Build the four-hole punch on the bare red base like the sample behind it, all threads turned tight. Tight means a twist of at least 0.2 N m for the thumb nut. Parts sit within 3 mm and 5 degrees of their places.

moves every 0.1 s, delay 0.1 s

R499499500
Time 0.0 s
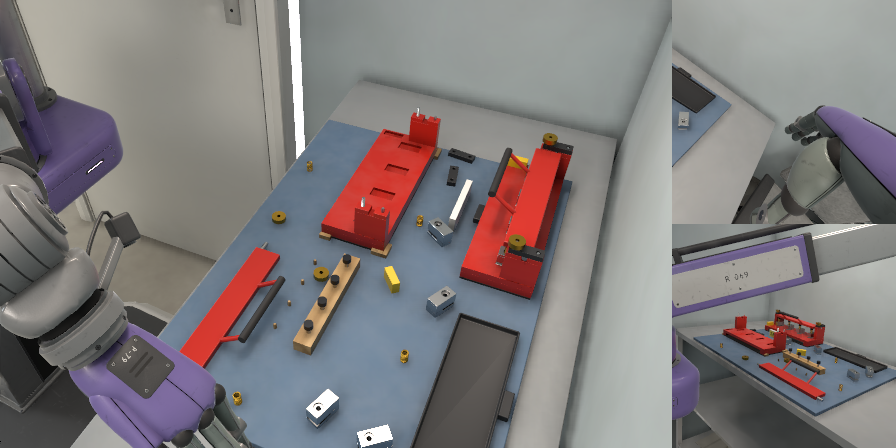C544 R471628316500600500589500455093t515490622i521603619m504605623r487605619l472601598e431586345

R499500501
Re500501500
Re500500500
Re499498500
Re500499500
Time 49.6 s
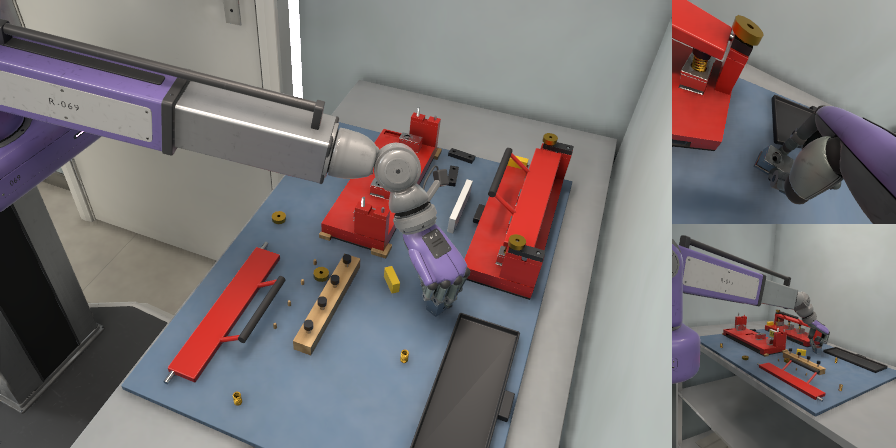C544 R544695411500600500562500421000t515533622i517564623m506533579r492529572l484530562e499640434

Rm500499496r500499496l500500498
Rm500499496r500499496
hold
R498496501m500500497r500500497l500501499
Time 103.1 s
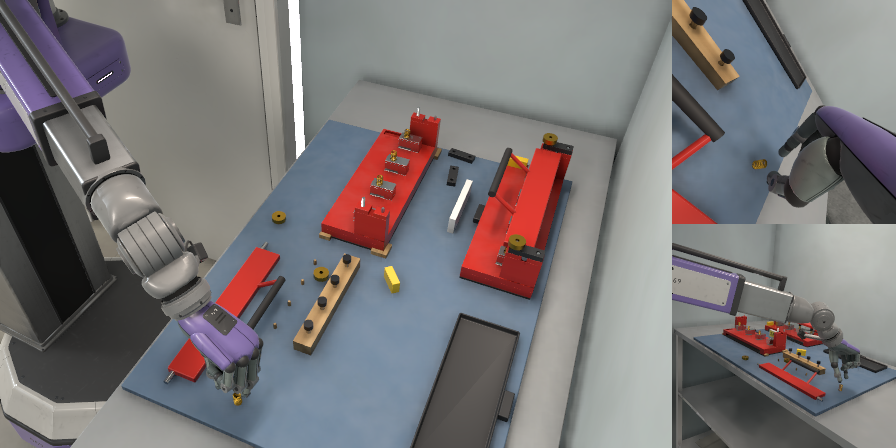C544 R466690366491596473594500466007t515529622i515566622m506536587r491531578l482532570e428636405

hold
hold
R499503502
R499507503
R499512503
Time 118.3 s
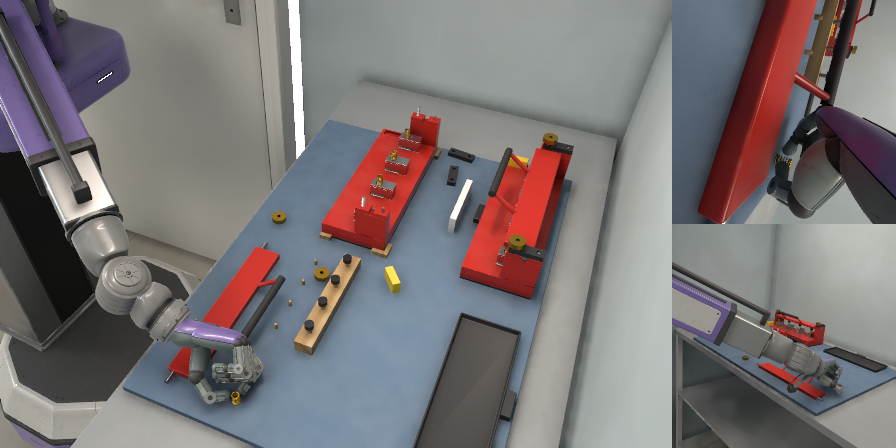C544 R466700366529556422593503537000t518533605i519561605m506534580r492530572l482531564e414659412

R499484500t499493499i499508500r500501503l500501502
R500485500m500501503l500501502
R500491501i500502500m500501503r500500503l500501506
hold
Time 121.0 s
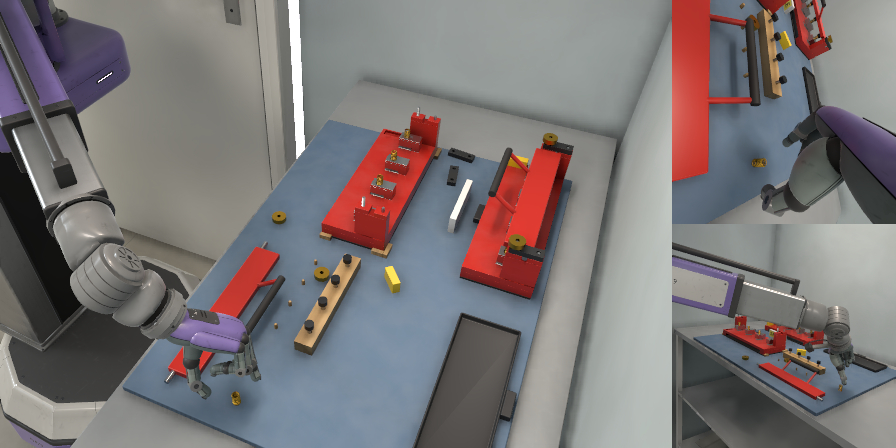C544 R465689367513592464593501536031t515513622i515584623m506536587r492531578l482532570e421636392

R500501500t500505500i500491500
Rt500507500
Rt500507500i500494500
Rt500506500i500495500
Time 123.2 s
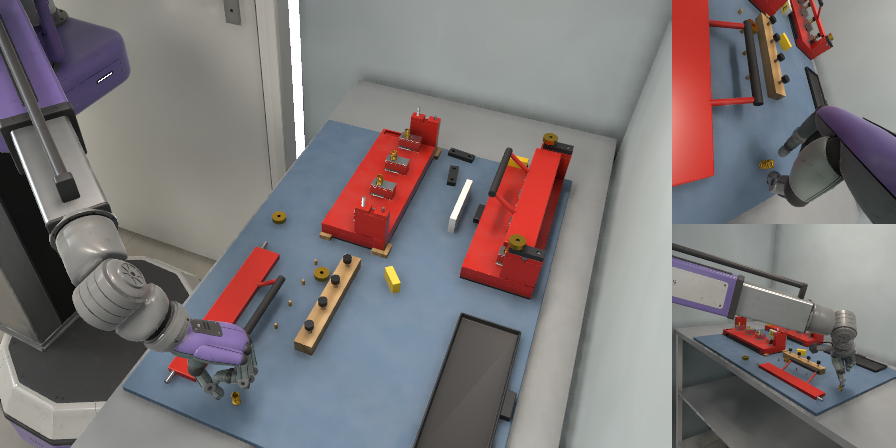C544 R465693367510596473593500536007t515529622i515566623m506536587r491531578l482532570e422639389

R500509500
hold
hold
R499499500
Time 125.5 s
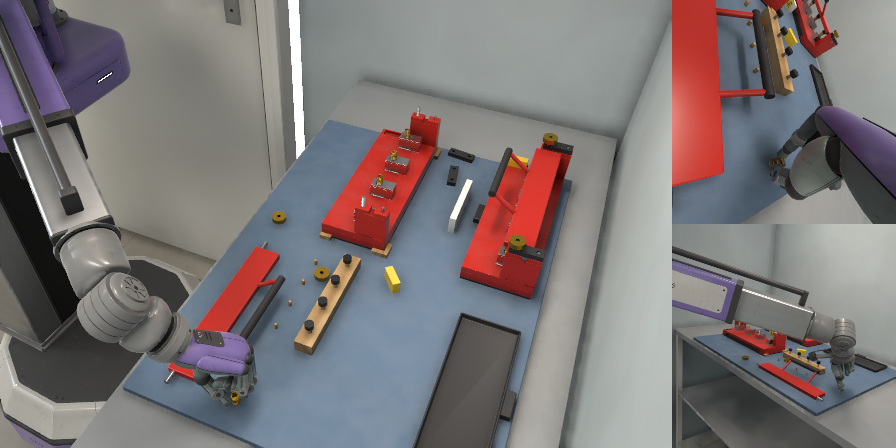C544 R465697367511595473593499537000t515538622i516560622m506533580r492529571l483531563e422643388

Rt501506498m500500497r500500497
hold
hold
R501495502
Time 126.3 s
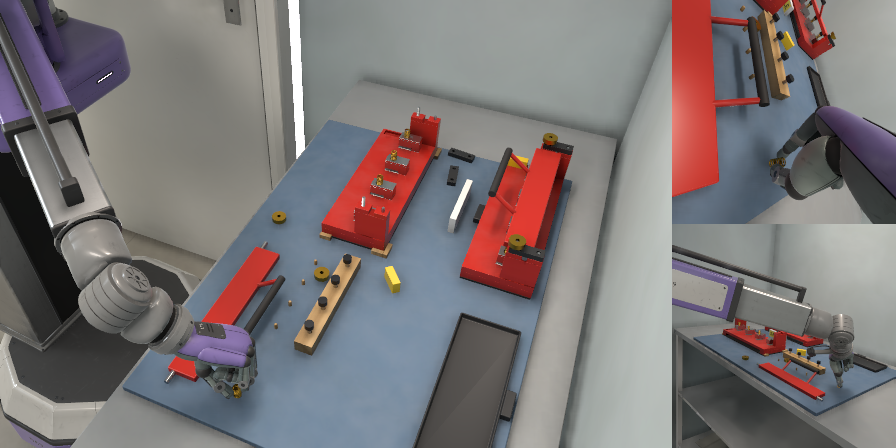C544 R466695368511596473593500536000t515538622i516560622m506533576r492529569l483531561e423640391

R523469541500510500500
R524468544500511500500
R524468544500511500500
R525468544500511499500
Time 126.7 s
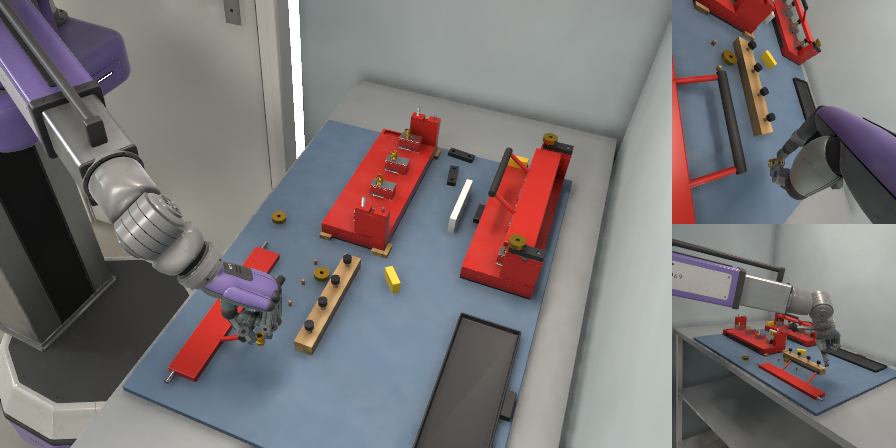C544 R475682385506596471598500521000t515538621i516560622m506533576r492529569l483531561e430629409

R525469544500511499500
R524471545500511499500
R525474546500511500500
R526483548500512500500
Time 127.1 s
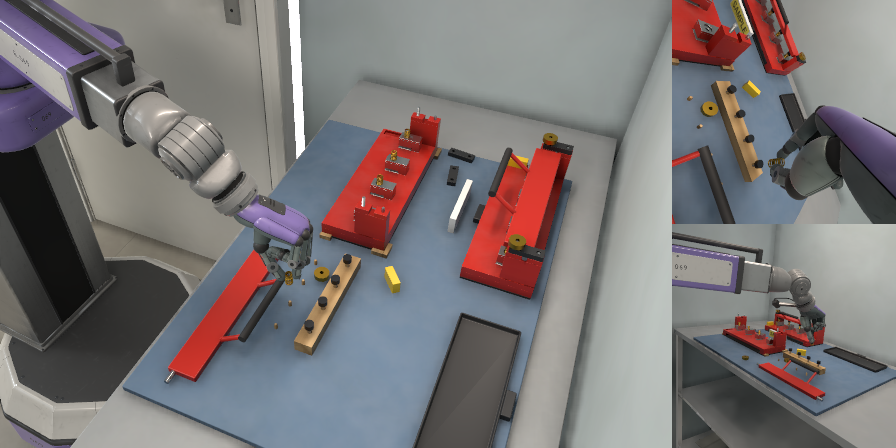C544 R485669403502595470600500505000t515538621i516560622m506533576r492529569l483531561e437619429

R527491549500513500500
R529496551501513499500
R529498551501513499500
R529499551500513499500
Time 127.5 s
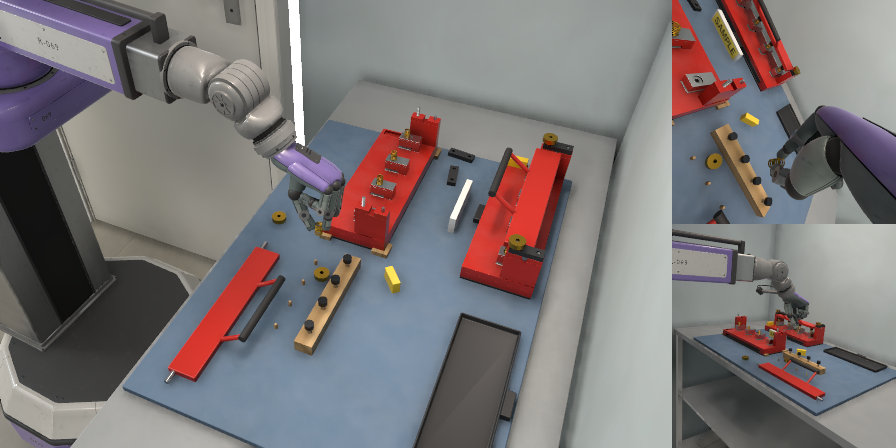C544 R496664424496595470599500488000t515538621i516560622m506533576r492529569l483531561e448615450

R529499551500513499500
R527501549501512499500
R525504546501511500500
R519514535501509500500
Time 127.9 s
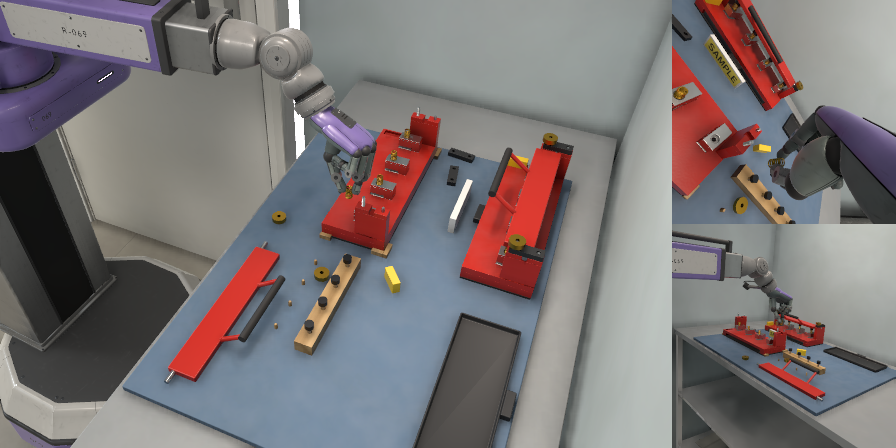C544 R508664445492595471595499470000t515538621i516560622m506533576r492529569l483531561e460615471

R512524522500506500500
R505532509500503500500
R501534503t502506499r500500498
R499527500
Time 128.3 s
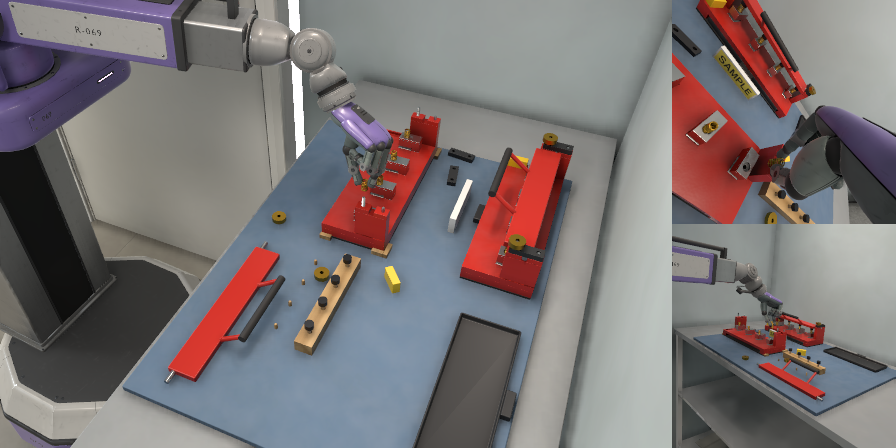C544 R514671455489595472592499461000t515538621i516560622m506533576r492529569l483531561e468623481

R498516499
R498506499
hold
hold
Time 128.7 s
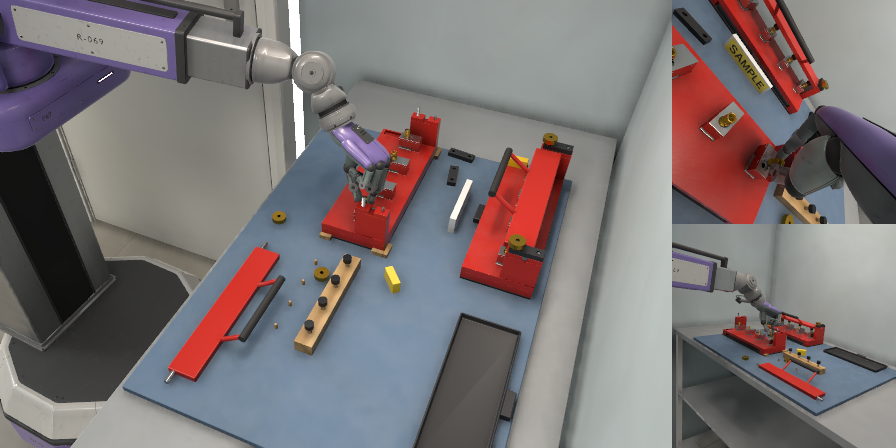C544 R514681456489595472592500461000t516538622i516560622m506533576r492529569l483531561e468629481

hold
hold
R499499499
R499499498
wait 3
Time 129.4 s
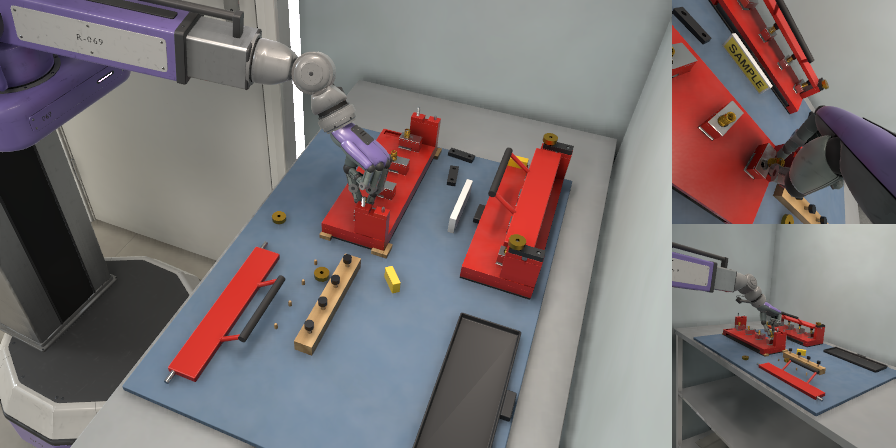C544 R514682455489595472592499461000t516538622i516560622m506533576r492529569l483531561e468629481

R499501501495500502500
R499503503490500504500
R500504504487500506500
R500504504487500506500
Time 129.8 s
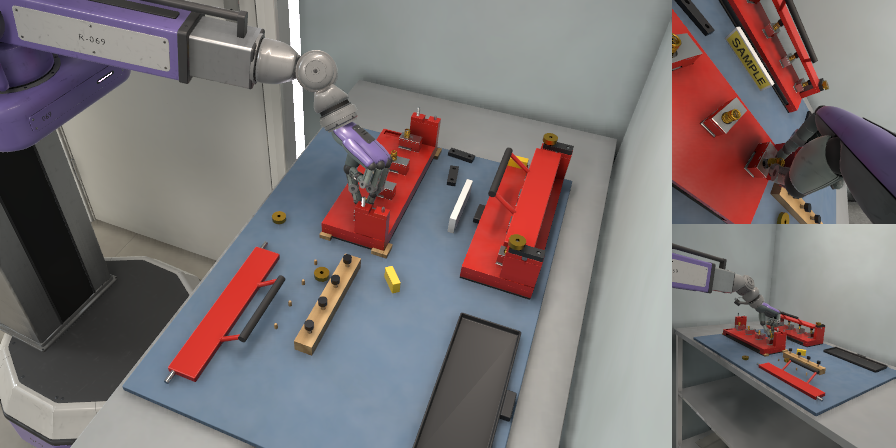C544 R514682456486592464592499461000t516538622i516560622m506533576r492529569l483531561e469631483

R500503502492500504500
R499502501
R499502500
R499502500500500500500
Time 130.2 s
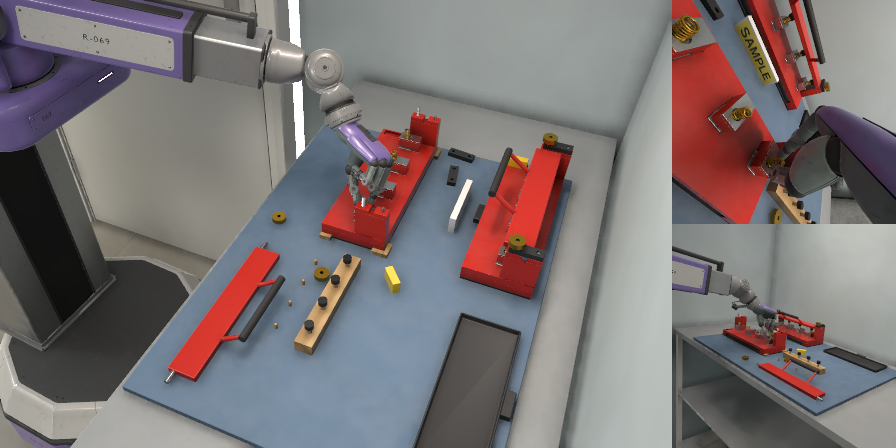C544 R514684456481587455592500461000t516538622i516560622m506533576r492529569l483531561e471634489

hold
R499500501501500499500
R499500499507500497500
R498501496513500494500
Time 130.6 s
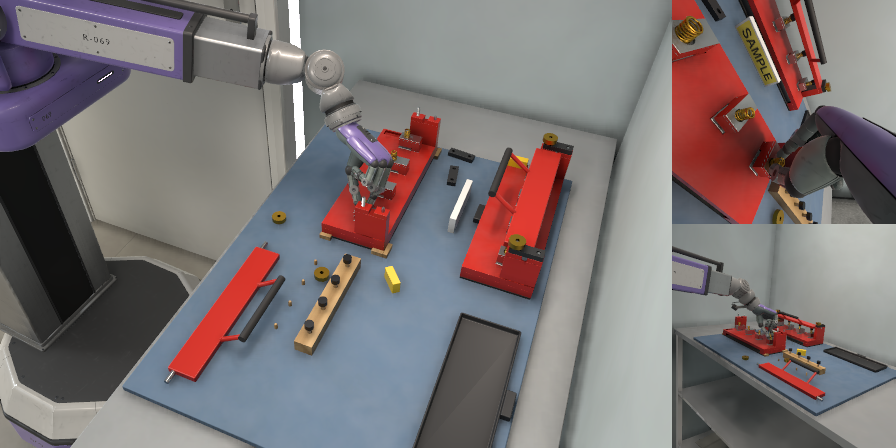C544 R514684457482588456592500461000t516538622i516560622m506533576r492529569l483531561e471634489

R497500494514500494500t500506497
R497500495510500495500
R498500497
R499500499502500499500
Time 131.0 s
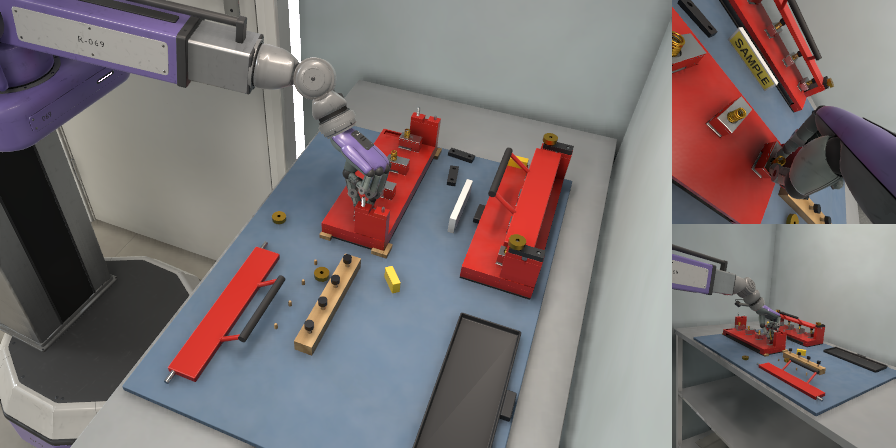C544 R513685456488595471592500461000t516538622i516560622m506533576r492529569l483531561e468632482

hold
hold
hold
hold
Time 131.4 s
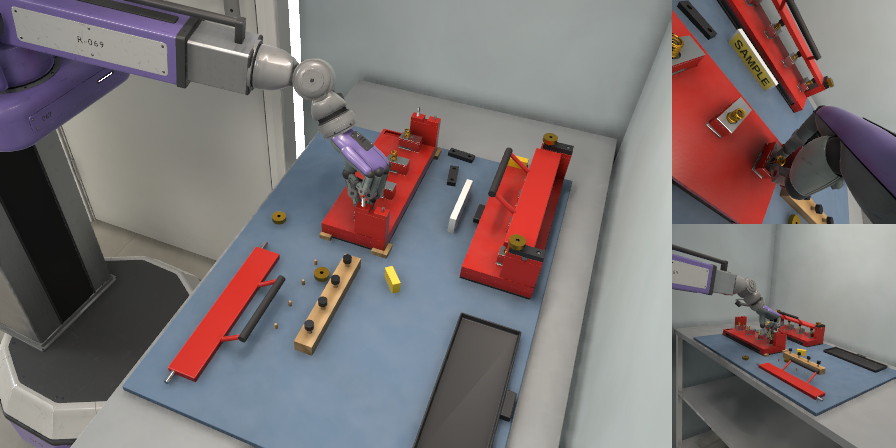C544 R513685456488595472592500461000t516538621i516560622m506533576r492529569l483531561e468632481

hold
R498500499
hold
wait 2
Rt500502499i500497499r500500499
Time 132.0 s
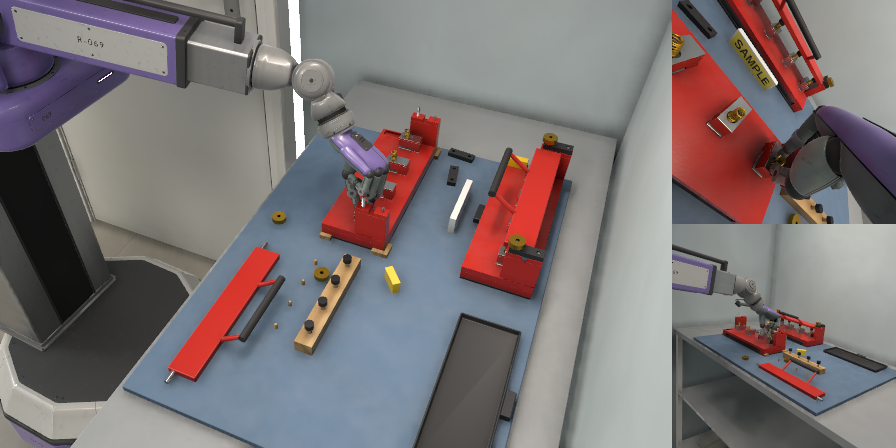C544 R513685456488595472592500461000t516539621i516561622m506533576r492529569l483531561e467632481

R499500499500499500500t501500500i500499500r499500500l500500499
Rt500499500i500501500r499500500l500500499
R499499499500500500500r501500500l500500501
Rt500499500i500502500r501500500l500500501
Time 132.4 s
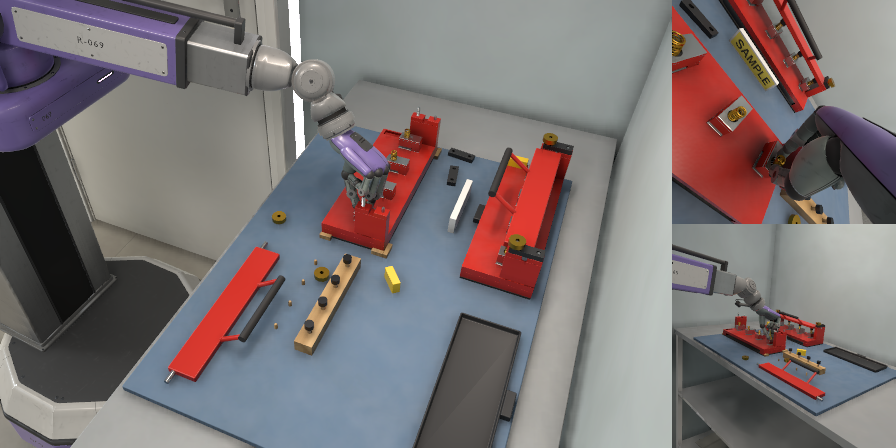C544 R513685456488595472592500462000t516537622i516561622m506533576r491529569l483531560e467632481

R499498500
R499494500t500495500i500505501m500500501
R499488500t499491500i499507501m500501505r499500503l500500502
R499485499500501500500t499490500m500502508l500501504
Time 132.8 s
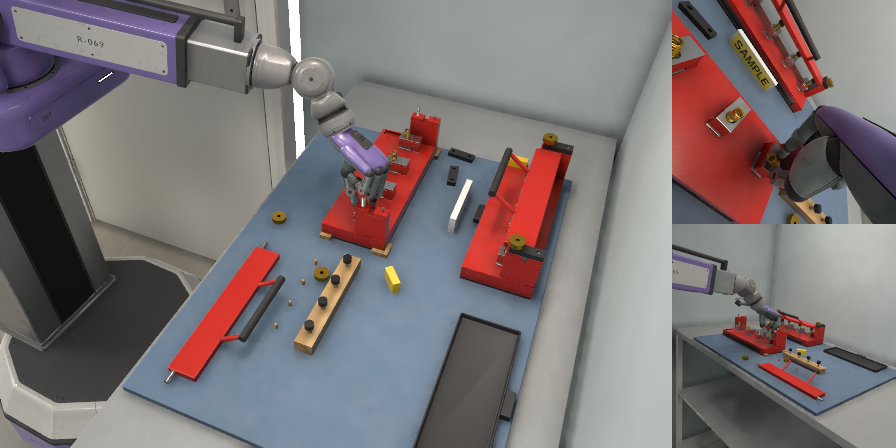C544 R513684456488595472592500461000t516534622i516565623m506533576r492529569l482531561e467632481

R499485499i499504500m500501503r499501503l500501507
R499490500m500501503r500501503l500501506
Rm500501503r500501503
Rm500501504r500501503l500501504
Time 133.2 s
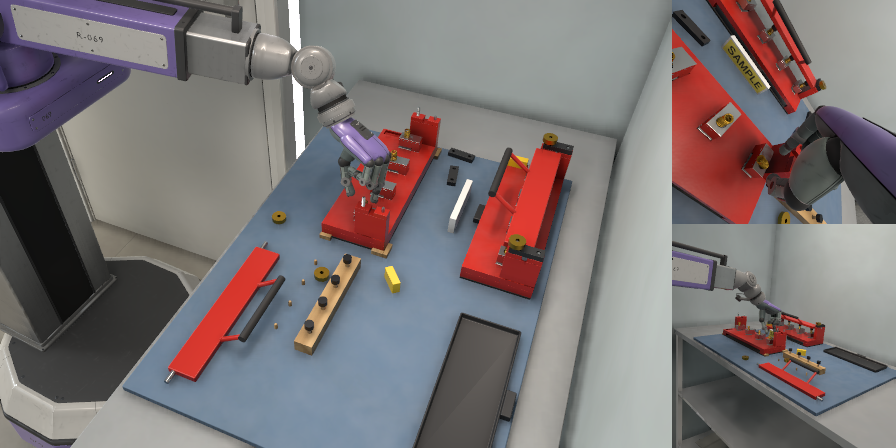C544 R513679456488595472592500461011t515526622i515570623m506535582r492530575l482532567e467627481

Rm500501503r500501503
Rm500501502
R500499500498500501500t500503500i500496499
R500499501494499502500t501505499i501492499r500500499
R501501503487499505500t502515495i503481496m500499497r500499496l501500498
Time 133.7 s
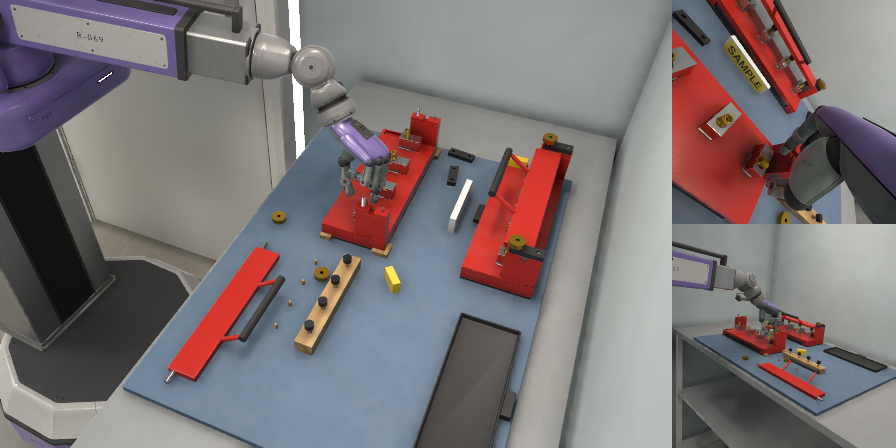C544 R513679456488595472592500461012t515525622i515570623m506536586r492531578l482532570e468627482

R501502505479498509500t500501500i500500501m500500501r499500500l500500501
R501503506474498511500t500505499i500498500m500499500r500500499l501500500
R501502506473498511500t501516494i502487495m500499497r500499497l501500498
R501503506472498511500t500499501i500501500m500500501r500500501l500500501
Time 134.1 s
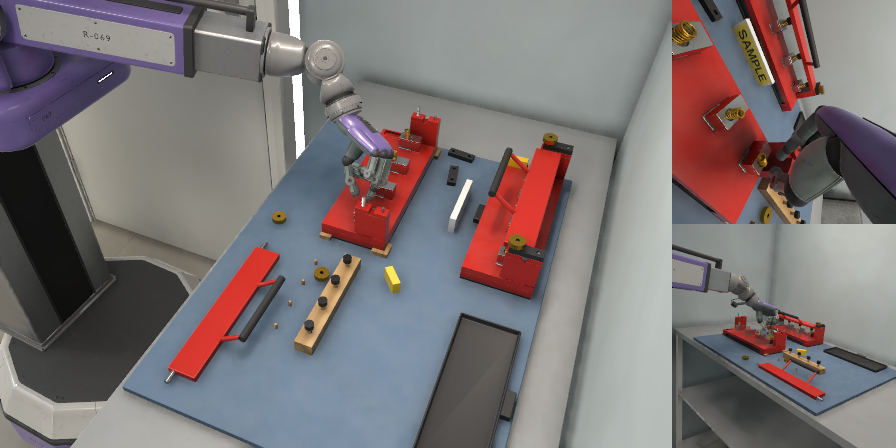C544 R514680457479583448593500463001t516533620i516561622m506536586r491531578l482532570e472632492

R502503506473498511500t499491504i498510502m500501502r500500501
R501504505476498509500t499488504i498512503
R500503503482499507500
R499501502489499504500
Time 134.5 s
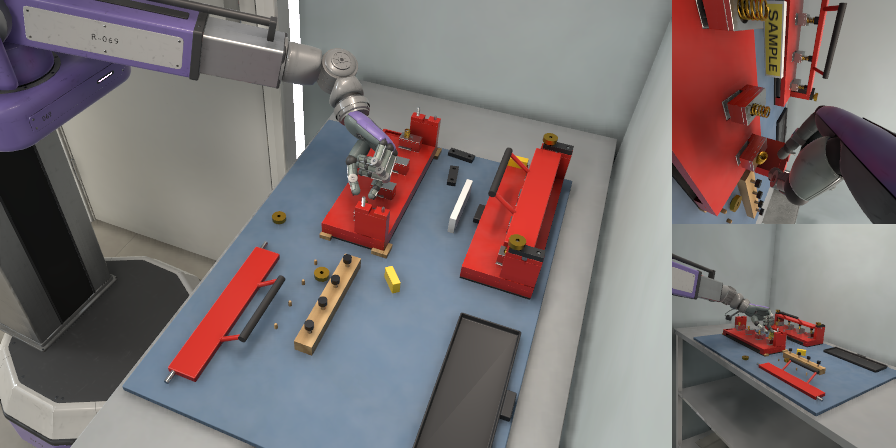C544 R514680458471554421594500466004t515531622i515564623m506536587r491531578l481532570e477644504

hold
hold
R500499499500500500500
hold
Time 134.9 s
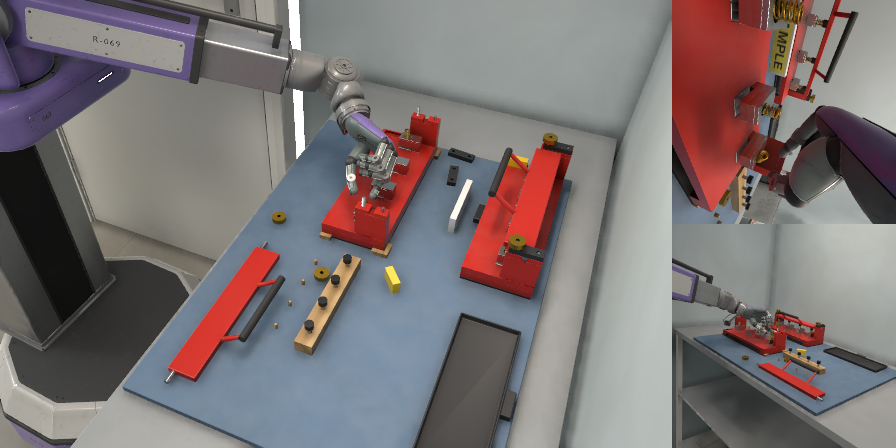C544 R514681459470545416594500466006t515529622i515566623m506536587r492531578l481532570e478648507

hold
R499502499
R499506499
R499510499
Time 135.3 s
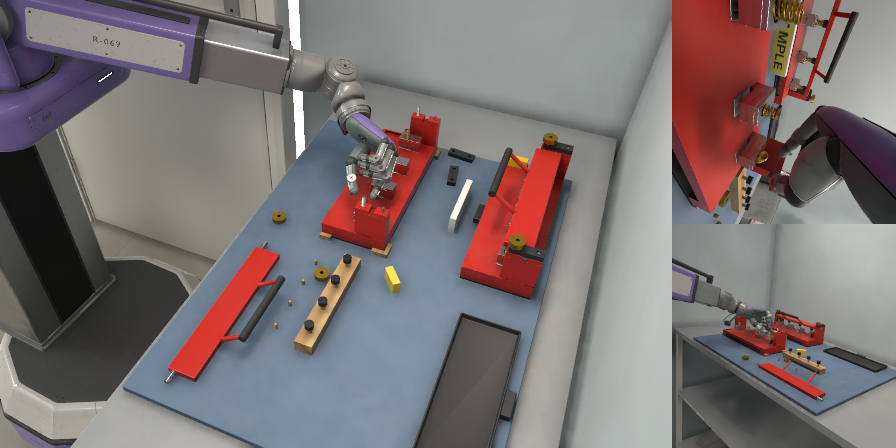C544 R514681459470545416594500466007t515529622i515566623m506536587r492531578l481532570e478648507

R499512500
R499510500
R499507500
hold
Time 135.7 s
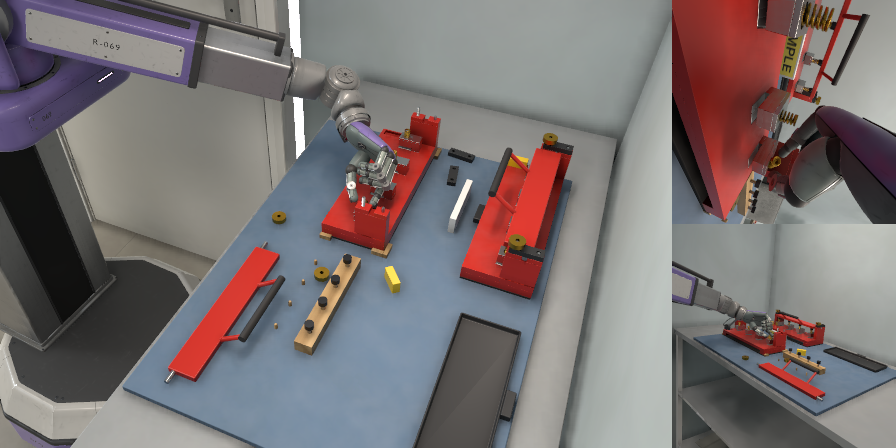C544 R514685459470545416594500466007t515529622i515566623m506536587r492531578l481532570e478652507

hold
hold
Rt500504500i500496499
R499499499500499500500t500505500i501495499
R499499499500500500500t500505500i500498500
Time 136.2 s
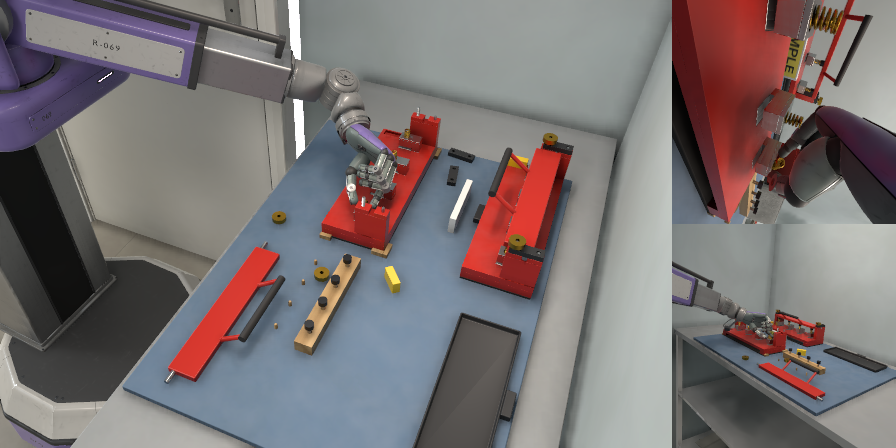C544 R514686459470545416594500466005t515530622i515565623m506536587r492531578l481532570e478653507

Rt500504500i500502500
Rt500504500
R499499500500499500500t500504500i500498500
R499499500500500500500t500504500i500496499
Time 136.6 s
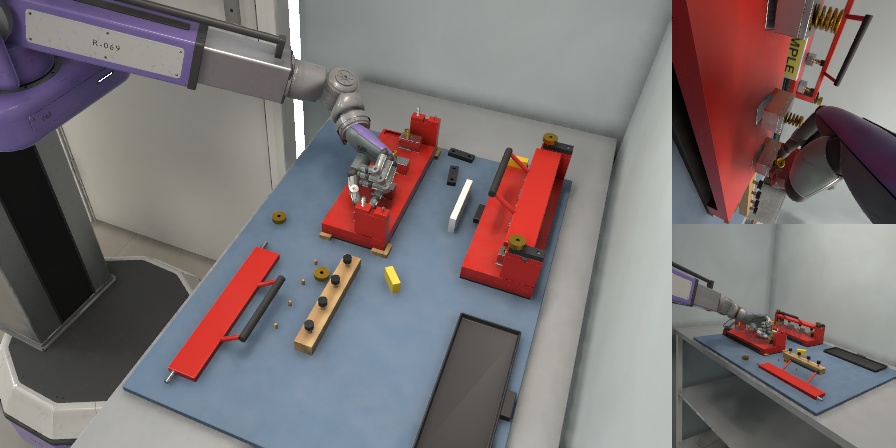C544 R514686459470545416594500466000t515535622i516564622m506536587r492531578l481532570e478653507

Rt500504500i501495499
Rt500500499i500501500
Rt501505498i501496500m500499498r500500498l501500499
Rt501506497m500498496r500499496l502500497
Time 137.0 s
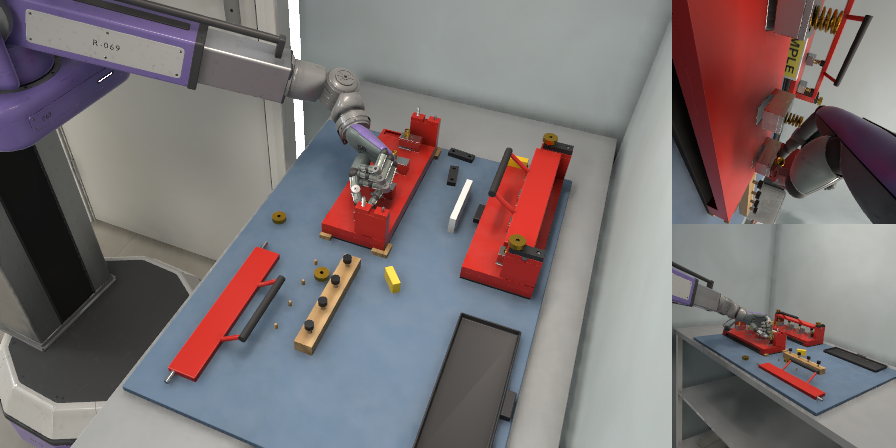C544 R514686459470545416594500466000t515537622i516562622m506536587r492531578l481532570e478653507

Rt501505498i501494499m500498496l502499496
Rm500498496r500499496l501499496
R499499499500499500500t500505499m500498496r500499496l501499496
Rt501506498m500498496r500499496
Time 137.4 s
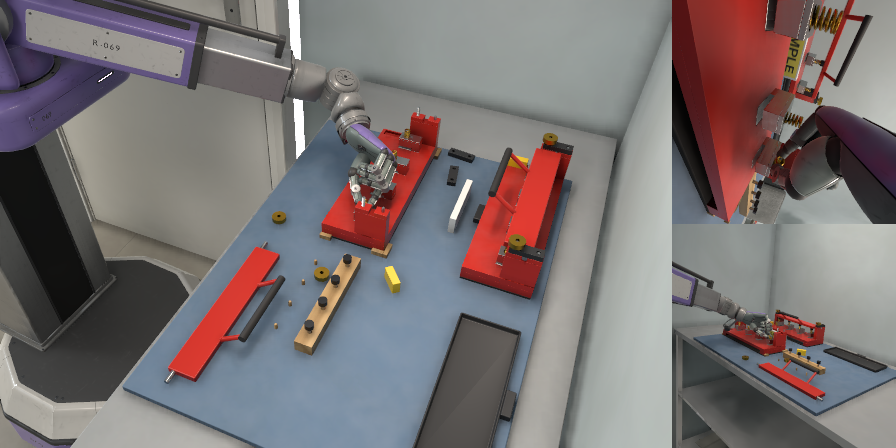C544 R514686459470545416594500466000t515538621i516561622m506535583r492530575l483531566e478653507

Rm500499496r500499496l501500498
hold
Rt501506498i500496499m500499497r500500497l501501498
Rm500500497r500500497
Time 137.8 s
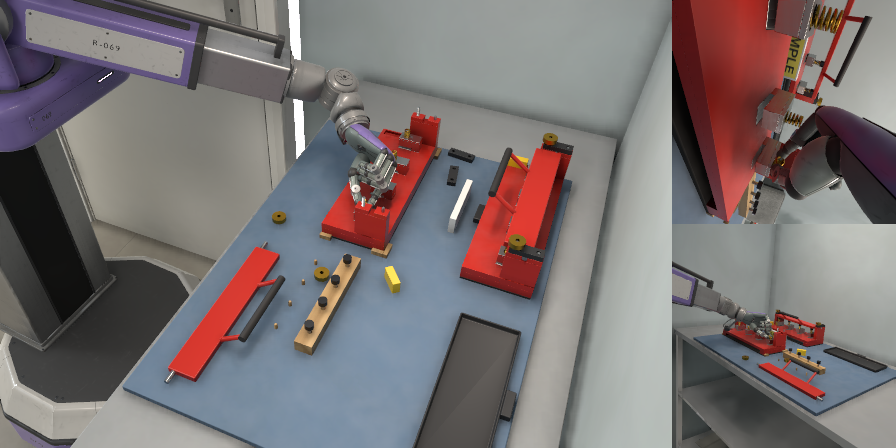C544 R514686459471545415594500467000t515538621i516560622m506533579r492529571l483530563e478653507

R499498500
R499496500
R499493499504499499500t501505498m500500499r500500498
R498491498510497496500t500504499i500497500r500500499l500500502
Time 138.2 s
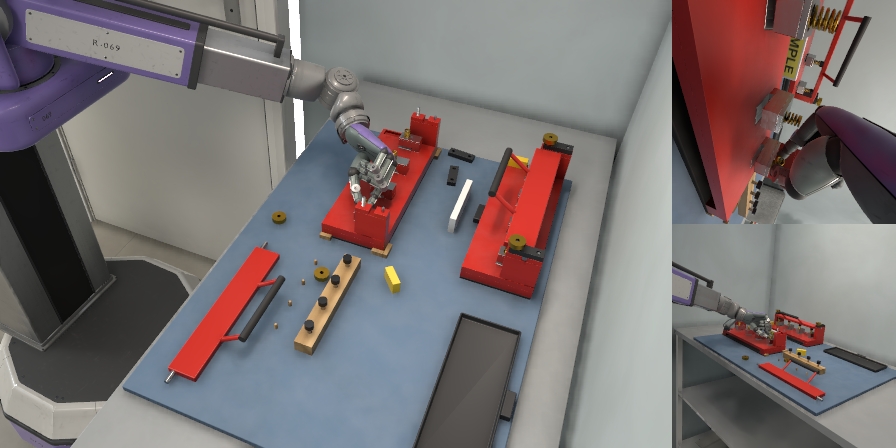C544 R514686459471545415594500467000t515538621i516560622m506533577r492529569l483531561e478652507

R497491496518494494500m500500501r499500500
R496493495526492493500t501505499
R496493494531491492500m500500502l501500502
R496494493533490492500
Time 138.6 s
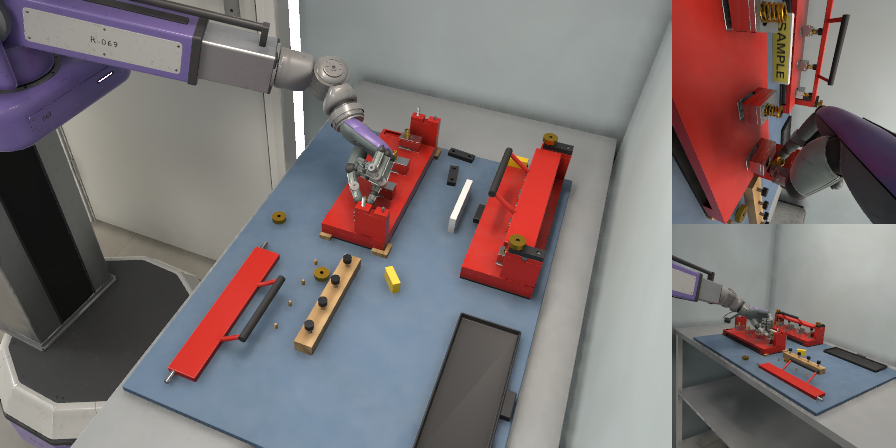C544 R514684458478560423596500473000t515538622i516560622m506533577r492529569l483531562e472642500

R497495493533490493500
R497495493533490494500
R498495493529491495500i500496499
R498496494523493496500t501506498i501495499m500500499r500500498l501500500
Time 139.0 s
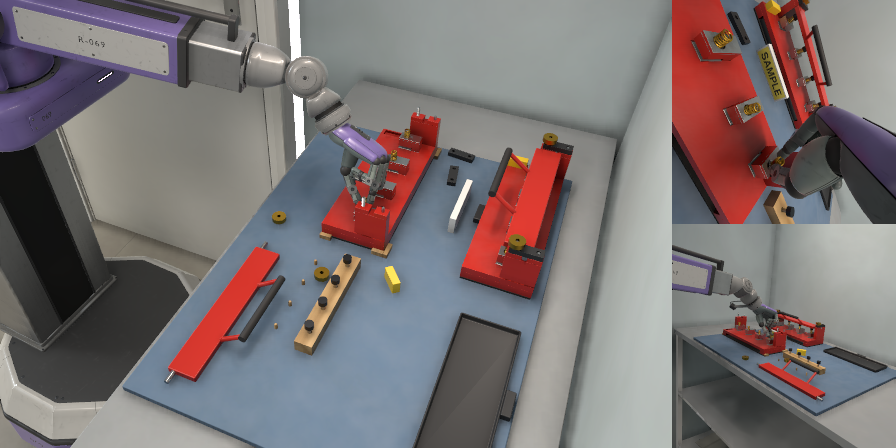C544 R513683457494592461599501488000t515538622i516561622m506533578r492529570l483531562e464631480

R499498496515496498500t500507498i501494499
Rm500500498r500500497
Rt500505498i500496499m500500499r500500498
Rm500500501r500500499
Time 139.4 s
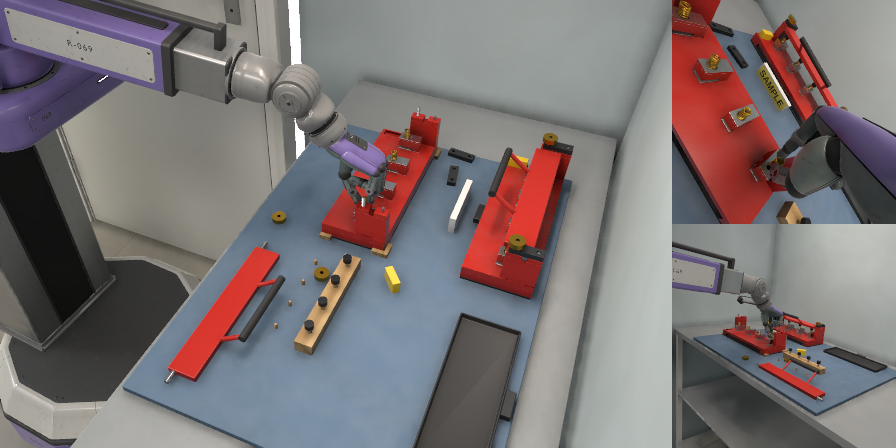C544 R514682456499599483600500495000t515538622i516560622m506533577r492529569l483531562e462629469

Rl501500502
hold
R499500499
R498501499
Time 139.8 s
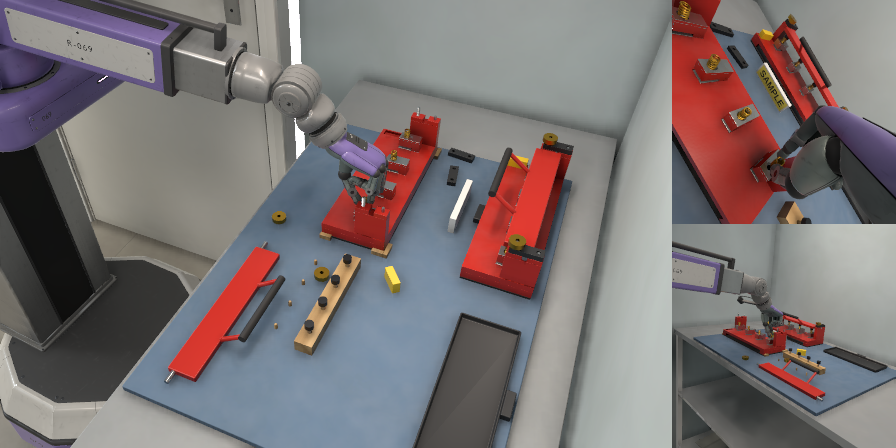C544 R513683456499599483600500495000t515538622i516561622m506533577r492529570l483530562e462629469

R498501499
R498501500
R499501500
R499501500
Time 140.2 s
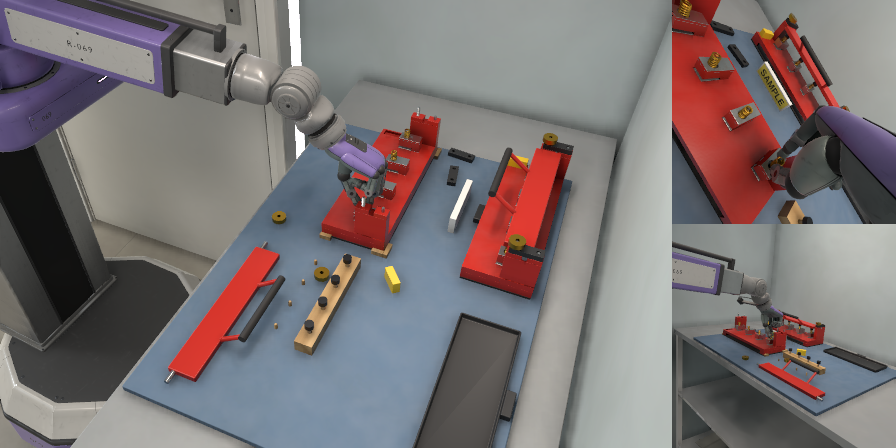C544 R513683456499599483600500495000t515538622i516561622m506533577r492529570l483530562e462630469

R500501500
R500500501
R499501501
R499501500
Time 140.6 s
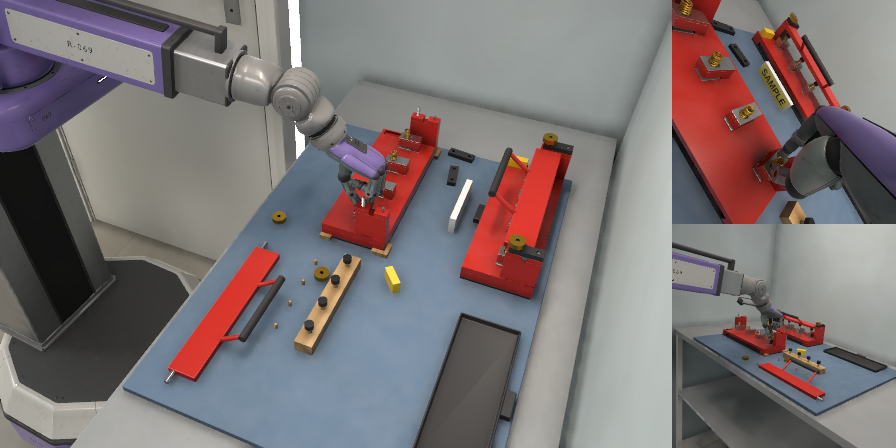C544 R513684456499599483600500495000t515538622i516561622m506533577r492529570l483530562e462630469

R499501499
hold
hold
R499499499500499500500t501504499i500497500r500501500
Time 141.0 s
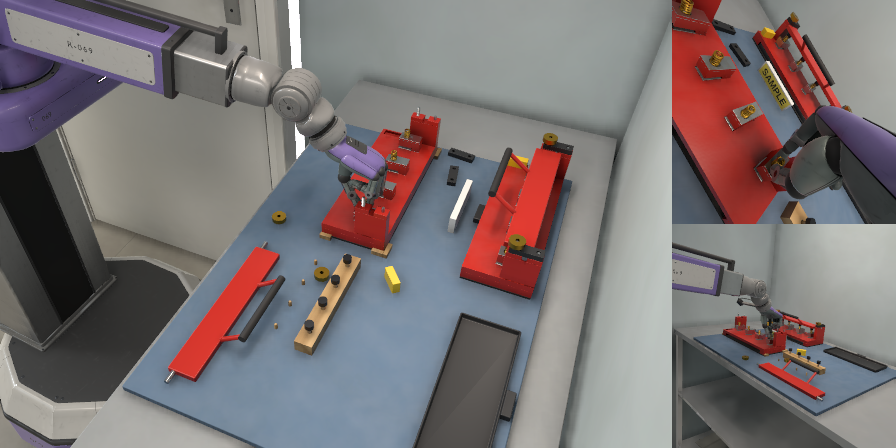C544 R513684456499599483600500495000t515538622i516561622m506533577r492529570l483530562e462631469

Rt500501500i500499500r499500500l500500501
Rt500499500i500501500r500500499l500500499
Rr500500499l500500499
Ri500501500
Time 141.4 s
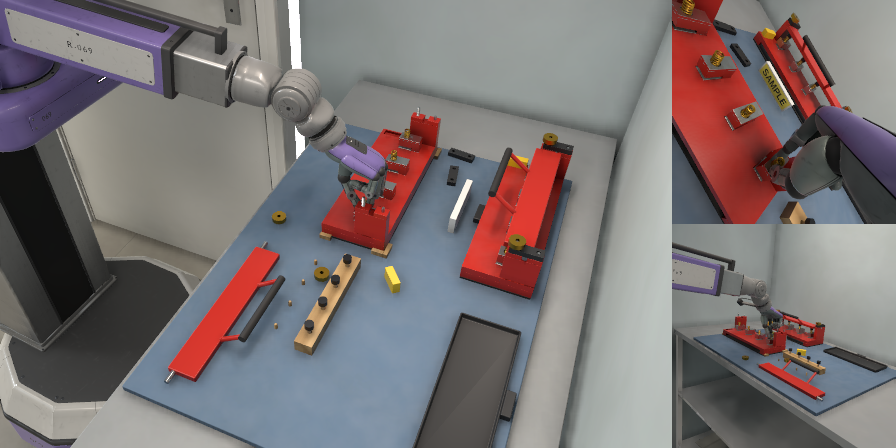C544 R513684456499599483600500495000t515537622i516561622m506533578r492530570l482530563e462631469

R499499500t500499500i500501500
R499494500t500497500i499503501
R499488500t500492500i499506501m500501503r500500502l500501502
R499484500500501500500t500489500i499508501m500502506r500501503
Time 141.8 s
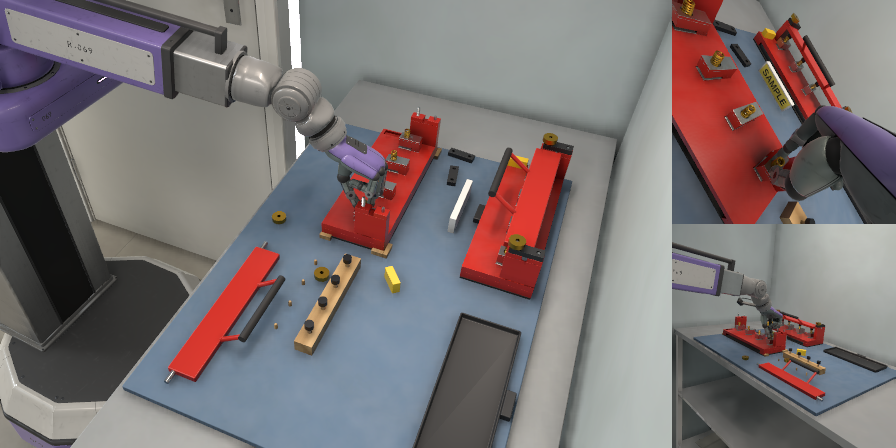C544 R513684456499599483600500495000t515536622i516563622m506533578r492530570l482530562e462630469

R499485500m500501503l500501502
R499491499i500502500m500501503r499501503l500501502
R499496499m500501503r499501505l500501506
hold
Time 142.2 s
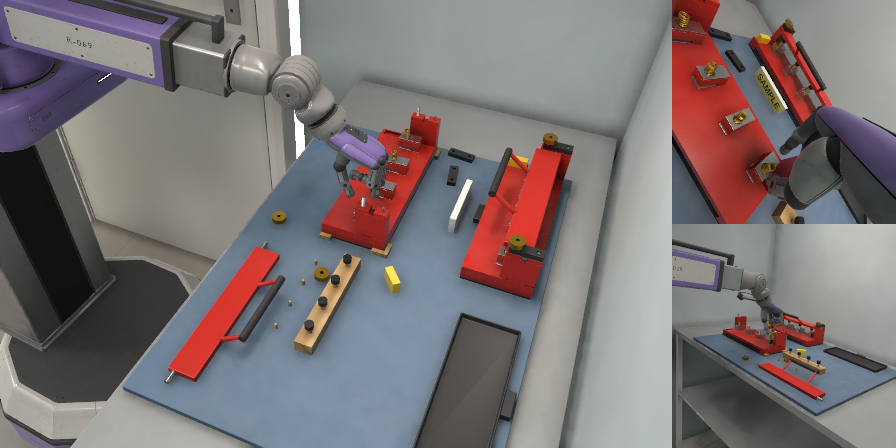C544 R513679456499598483600500495012t515526622i515570623m506535582r492531573l482532564e462626469

Rm500501503
Rr500500501
R499497500t500501500i500499500l500500502
R499493500t501509498i501492499m500500499r500500499l500500501
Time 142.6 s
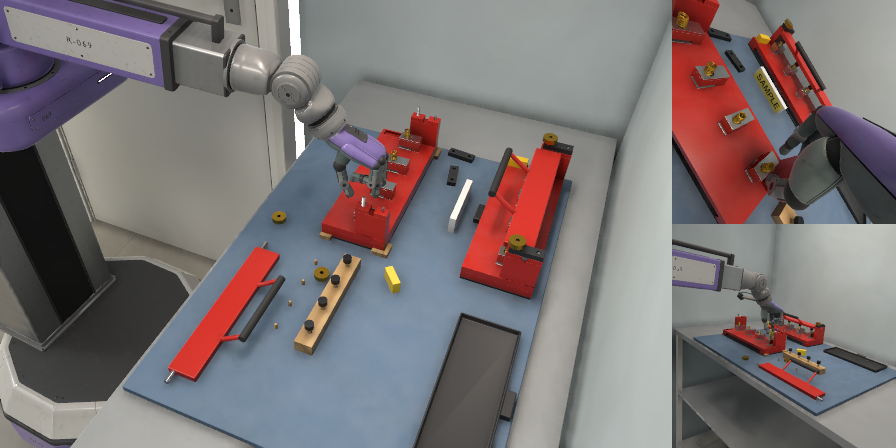C544 R513679456499598483600500495012t515525622i515569623m506536586r491531578l482532569e462626469

R499487499t500502500i500499500m500500501r500500499l500500501
R499480499t501505499i501496500m499500500
R497477495t501514496i502486497m500499497r500499496l501500498
R495477489t500501500i500499500m500501500r500499500l500501501
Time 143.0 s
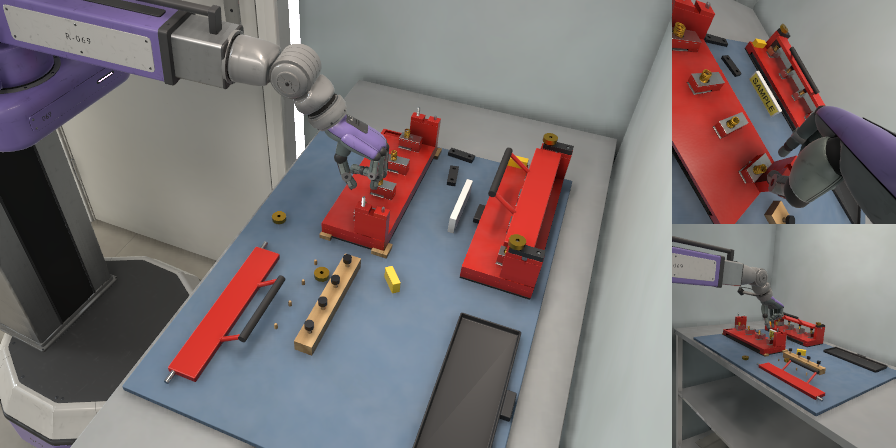C544 R513673456499598483600500495004t515531621i516565623m506536586r491531578l482532570e462622469

R490484477499501500500t500494502i499506501m500500501r500500501
R485490464498502500500
R482496454497502500500m500500501
R480498450497502500500
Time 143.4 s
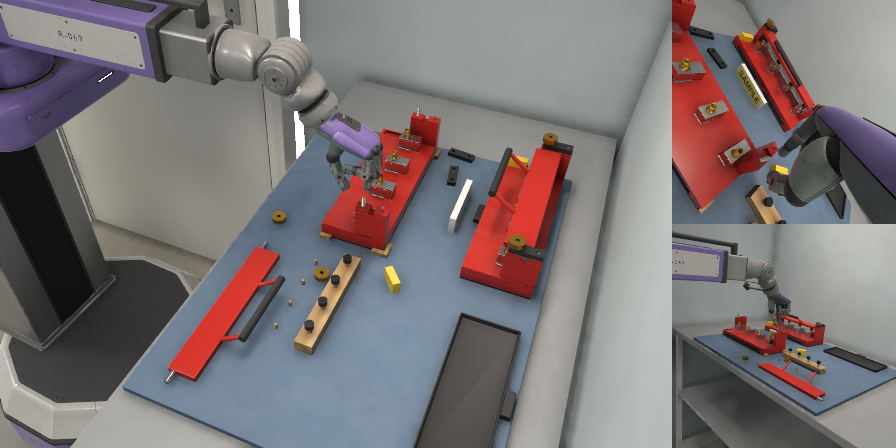C544 R509667445499598481600500493007t515529622i515567623m506536587r491531579l482533570e459617463

R479501448497503500500r500500499
R480503450497503501500
R481507451496503501500
R481513452496502501500
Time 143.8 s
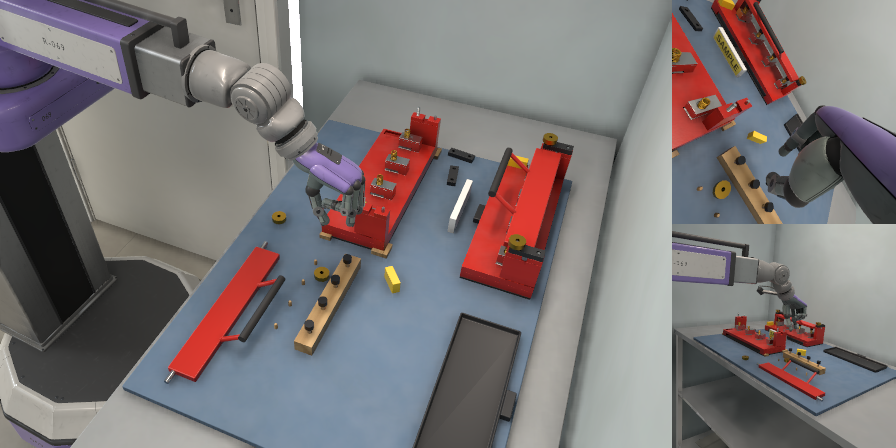C544 R501668424498597477599500490009t515527622i515567623m506536587r491531578l482533570e453617449

R481519453496502500500
R481523454497502500500
R483525459497502500500
R485524464497502501500
